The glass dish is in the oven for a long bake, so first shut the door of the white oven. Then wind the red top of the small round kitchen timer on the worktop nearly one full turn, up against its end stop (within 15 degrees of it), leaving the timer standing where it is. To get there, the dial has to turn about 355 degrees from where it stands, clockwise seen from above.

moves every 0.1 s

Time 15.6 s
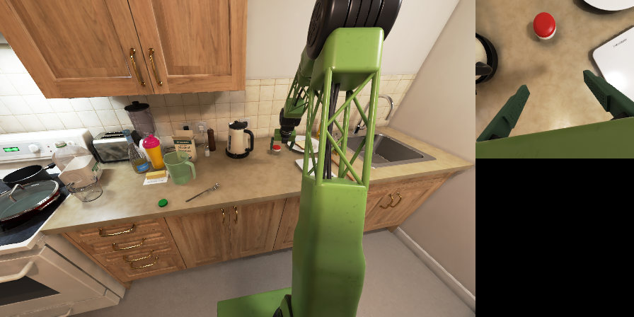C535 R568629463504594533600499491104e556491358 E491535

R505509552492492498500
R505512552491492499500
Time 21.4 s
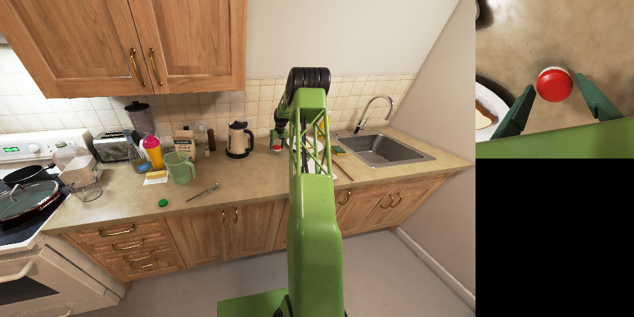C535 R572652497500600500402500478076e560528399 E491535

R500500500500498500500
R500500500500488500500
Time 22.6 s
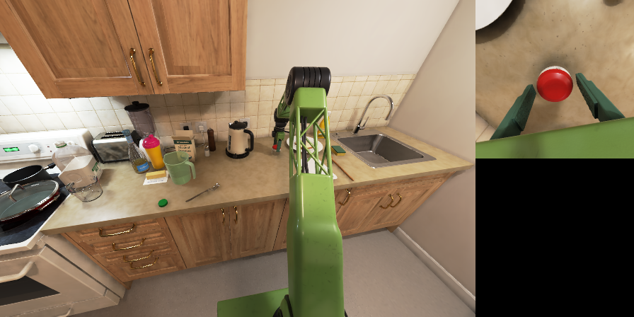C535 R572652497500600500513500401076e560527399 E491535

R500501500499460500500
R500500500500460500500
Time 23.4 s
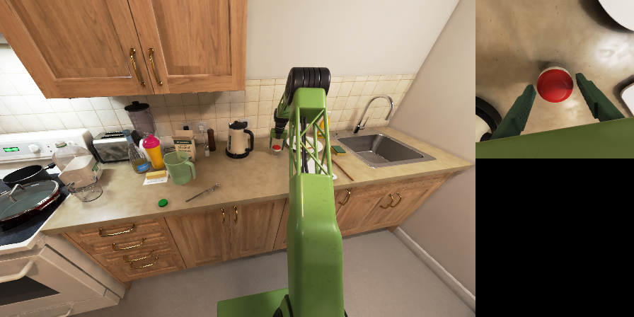C535 R572652497500600500598500478076e560528400 E491535

R500500500500460500500
R500500500500463500500
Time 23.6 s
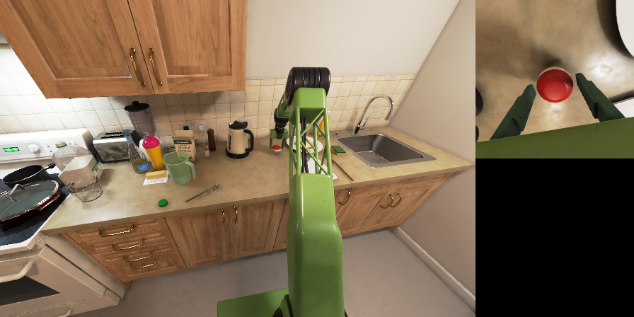C535 R572652497500600500600500508076e560528399 E491535

R500500500500469500500
R500500500500481500500
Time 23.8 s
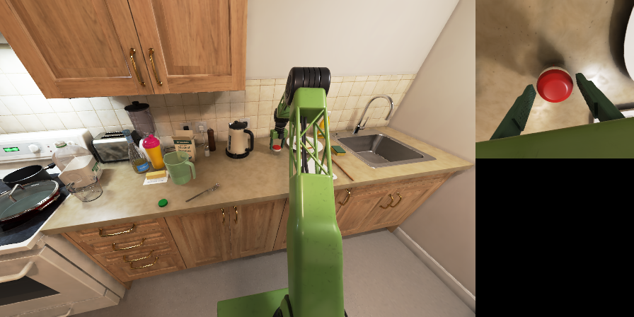C535 R572652497500600500596500529076e560528399 E491535

R500500500500493500500
hold
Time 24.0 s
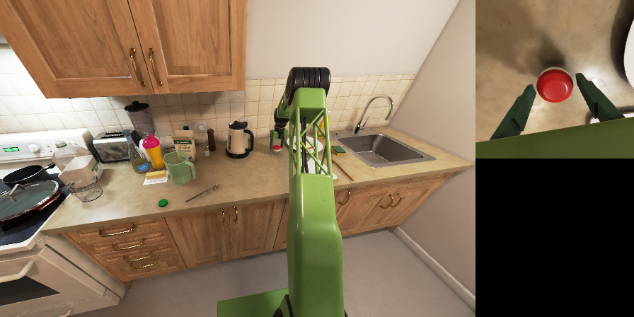C535 R572652497500600500595500532076e560528399 E491535

R500500500500500500473
hold
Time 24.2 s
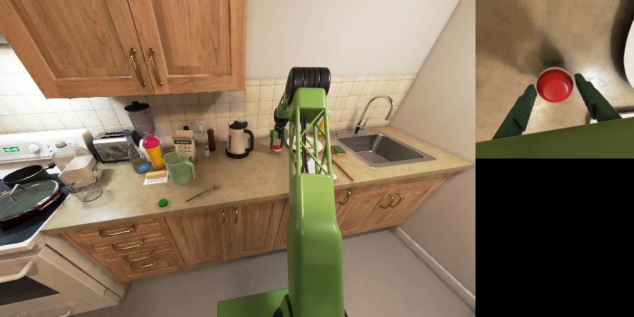C535 R572652497500600500595500532066e560528399 E491535

hold
hold
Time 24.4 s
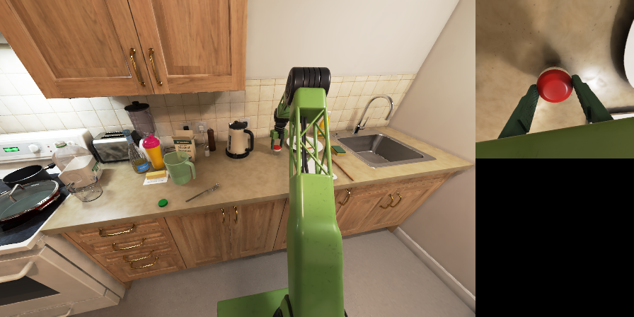C535 R572652497500600500595500532061e560528399 E491535

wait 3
R500502500
R500505500500501500500
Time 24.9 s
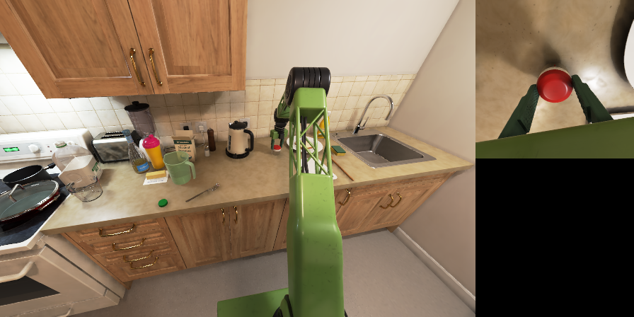C535 R572652497500600500595500532060e560528400 E491535

R500506500500510500500
R500506500500522500500
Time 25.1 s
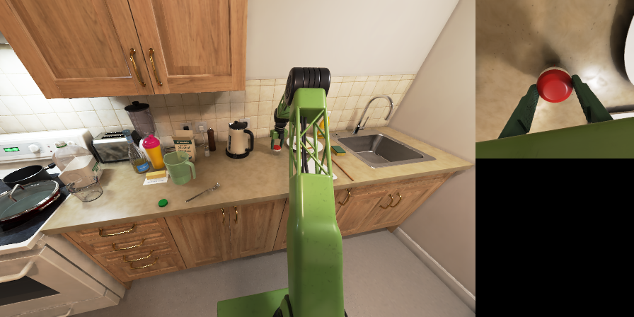C535 R572652498500600500597500526060e561528400 E491535

R500506500500532500500
R500506500500538500500
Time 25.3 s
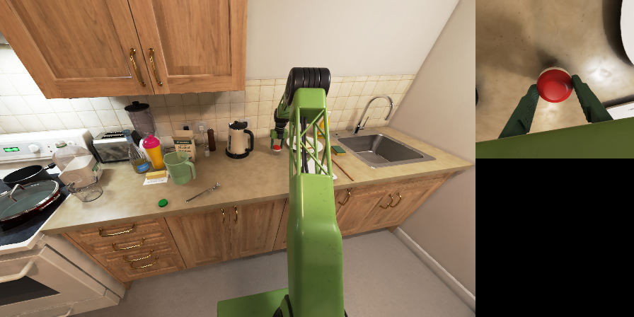C535 R572652498500600500600500503060e561528400 E491535

R500506500500541500500
R500506500500542500500
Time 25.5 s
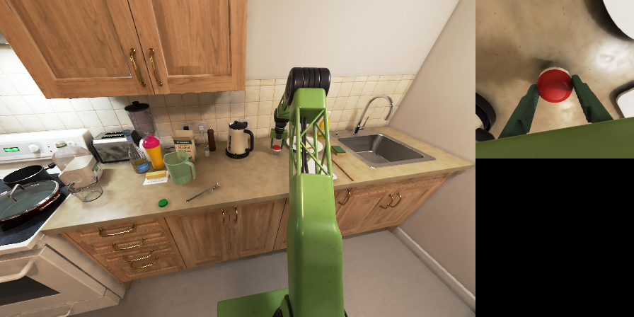C535 R572652498500600500596500473060e561528400 E491535

R500506500500542500500
R500506500500542500500
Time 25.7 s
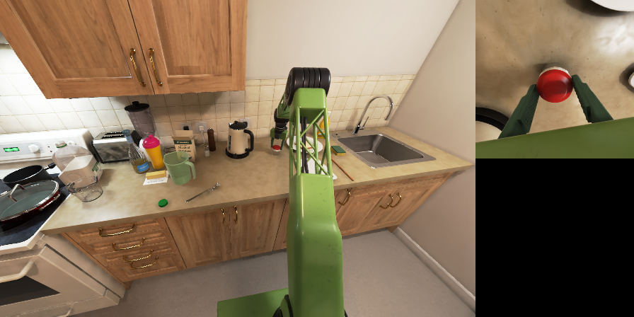C535 R572652498500600500583500445060e561528400 E491535

R500506500500542500500
R500506500500542500500
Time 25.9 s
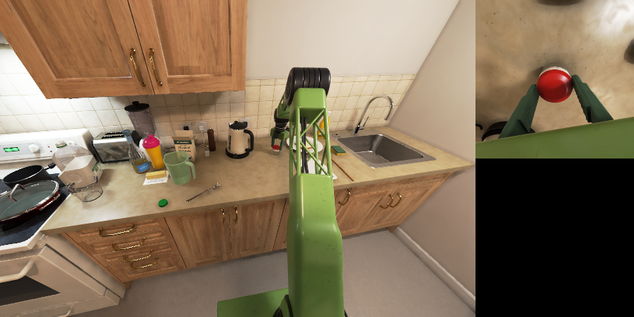C535 R572652498500600500562500422060e561528400 E491535

R500506500500542500500
R500506500500542500500
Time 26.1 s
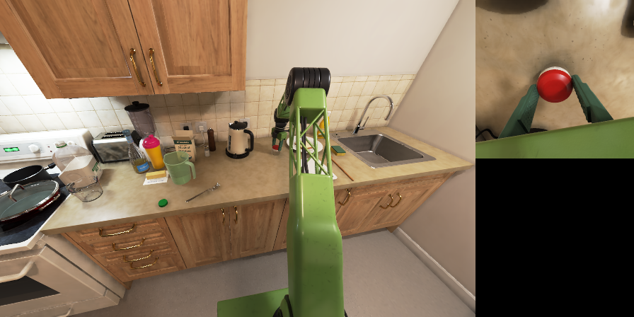C535 R572652497500600500535500406060e561528400 E491535

R500506500500542500500
R500506500500542500500
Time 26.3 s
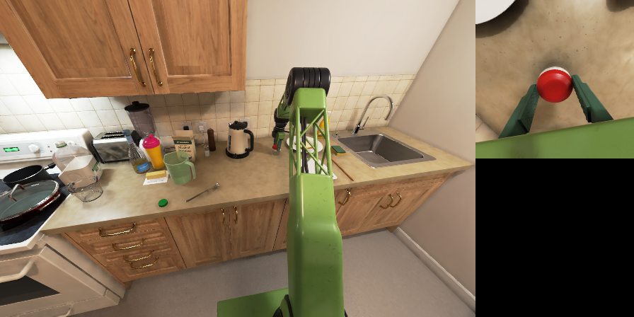C535 R572652497500600500504500400060e561528400 E491535

R500506500500542500500
R500506500500542500500
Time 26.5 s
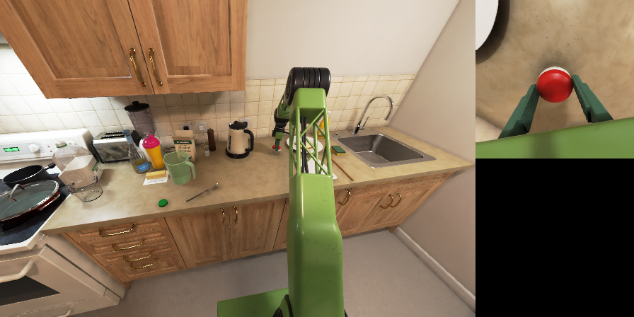C535 R572652497500600500473500404060e561528400 E491535

R500506501500542500500
R500506501500542500500
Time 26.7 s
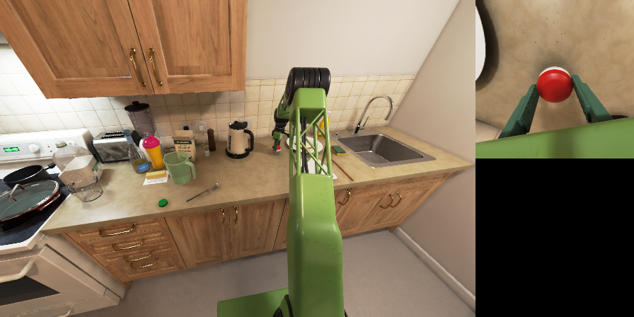C535 R572652497500600500445500417060e561528400 E491535

R500506501500541500500
R500506501500539500500
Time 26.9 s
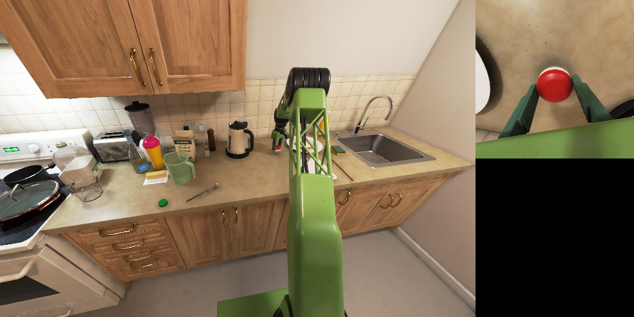C535 R572652497500600500422500437060e561528400 E491535

R500506501500536500500
R500506501500528500500
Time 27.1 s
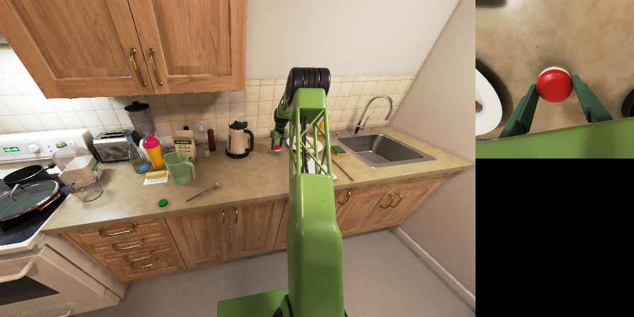C535 R572652497500600500408500461060e561528400 E491535

R500506501500520500500
R500506500500511500500
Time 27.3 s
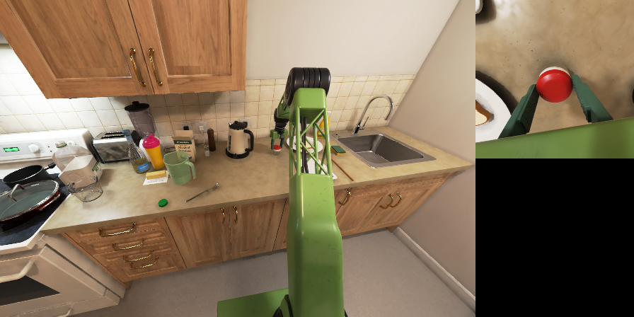C535 R572652498500600500403500475060e561528400 E491535

R500506500
hold
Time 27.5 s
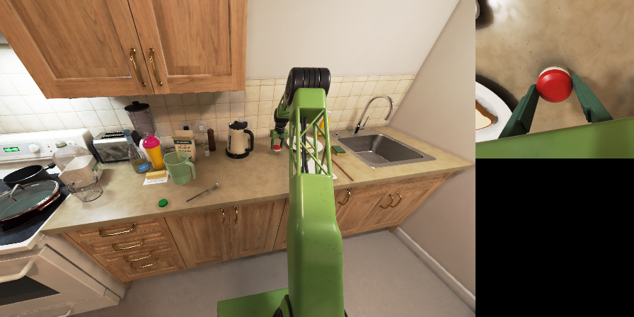C535 R572652497500600500402500478060e561528400 E491535

hold
R500503500500500500510
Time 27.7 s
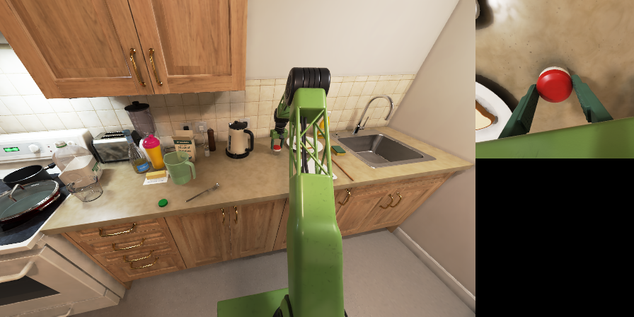C535 R572652497500600500402500478060e561528400 E491535

R500500500500500500516
hold
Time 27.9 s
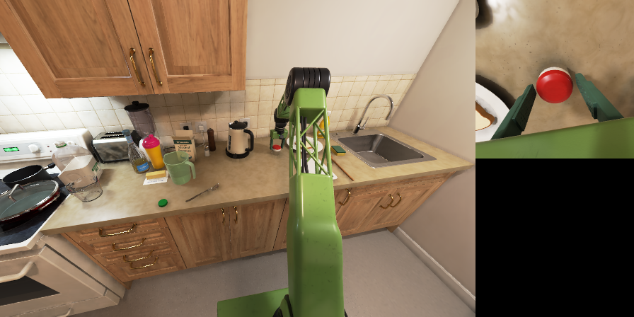C535 R572652497500600500402500478076e560528400 E491535

hold
hold
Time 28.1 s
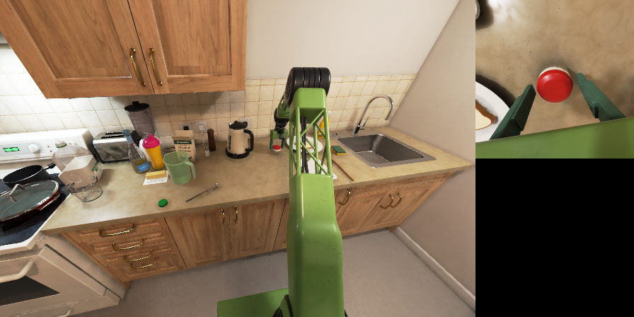C535 R572652497500600500402500478076e560528399 E491535

R500498500500500500510
R500490499
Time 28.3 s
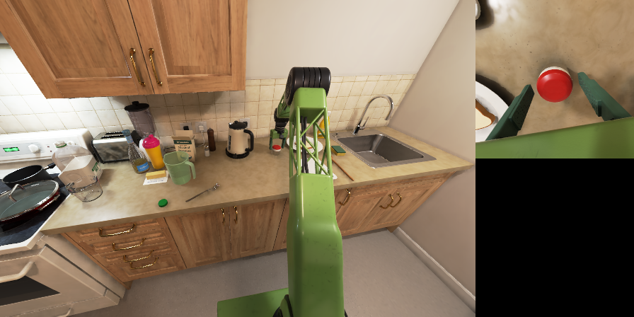C535 R572651497500600500402500478086e560528399 E491535

R500481498501500500520
R499469494504500499500
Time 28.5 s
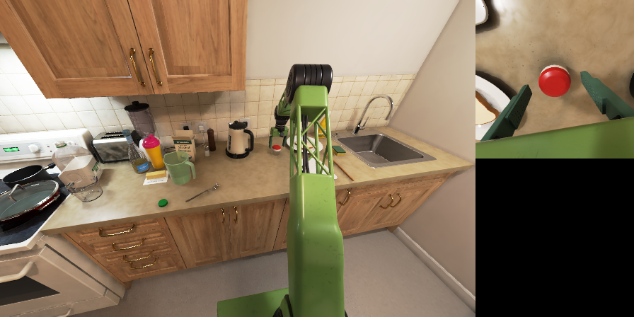C535 R572646497500600501402501478100e560525397 E491535

R498462489507500499500
R498461485512500499500
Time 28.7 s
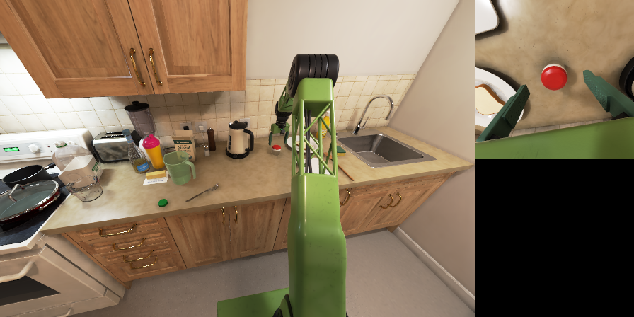C535 R571637494501600508402503478104e559518391 E491535

R498466482516500498500
R497469477517500498500
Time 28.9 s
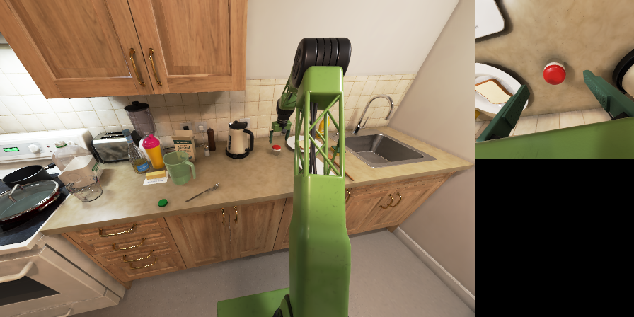C535 R571630490503598521403507479104e558509382 E491535

R496471473517500498500
R497475470513500499500
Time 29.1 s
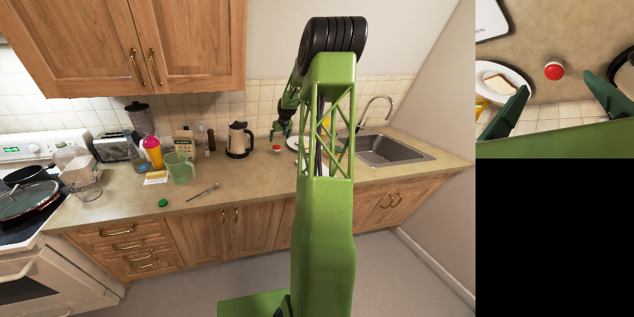C535 R570624484504594533403511480104e557500371 E491535

R497479469509500499500
R498486476505500499500
